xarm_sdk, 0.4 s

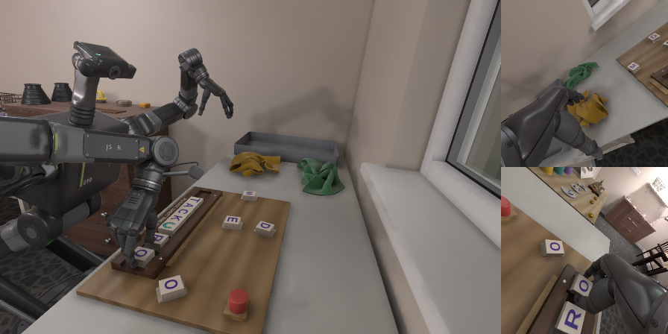R 467 -286 37, 0 0 -100, -7 -100 0, 18, tips 15 23 124, 15 68 125, 6 45 63, -10 43 56, -22 42 51. L 427 317 242, 0 0 -100, -100 0 0, 96, tips 15 12 123, 21 -106 124, 4 -106 125, -13 -107 122, -28 -104 102. Base. Camera 757 -692 412, -16 93 -34, 98 19 6
right.set_servo_cartesian([466.5, -285.8, 36.9, -180.0, 0.2, -3.9])
right.set_gripper_position(162)
right.move_thumb(15.2, 23.2, 124.0)
right.move_index(14.9, 68.3, 125.1)
right.move_middle(6.3, 44.7, 62.8)
right.move_ring(-10.1, 43.4, 55.8)
right.move_little(-21.9, 42.0, 51.1)
left.set_servo_cartesian([426.8, 317.0, 242.4, 179.8, 0.0, -89.9])
left.set_gripper_position(850)
left.move_thumb(15.1, 12.0, 123.1)
left.move_index(21.1, -105.7, 124.2)
left.move_middle(4.0, -106.2, 125.3)
left.move_ring(-12.5, -106.9, 121.5)
left.move_little(-28.1, -104.4, 102.2)
base.move(0.0, 0.0, 0.0)

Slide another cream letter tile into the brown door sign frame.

right.set_servo_cartesian([468.5, -252.4, 36.5, -180.0, 0.2, -3.5])
right.set_gripper_position(26)
right.move_thumb(16.2, 44.3, 119.0)
right.move_index(18.2, 48.8, 119.2)
right.move_middle(6.3, 44.5, 63.1)
right.move_ring(-10.0, 43.0, 55.7)
right.move_little(-21.2, 41.1, 51.8)
left.set_servo_cartesian([426.7, 317.0, 242.4, 179.8, 0.0, -89.9])
base.move(-0.2, 0.0, 0.0)
